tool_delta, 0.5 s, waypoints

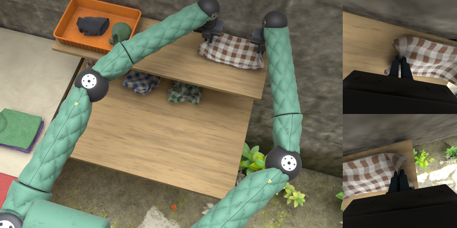R 369 1298 971, -2 99 15, 96 6 -27, 4. L 161 1297 1027, 11 99 11, 96 -7 -28, 7. Base. Camera 1705, 0 89 46, 100 -1 0

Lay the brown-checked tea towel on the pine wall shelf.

R500499505500500500496 L501499504500500500497 B500500500
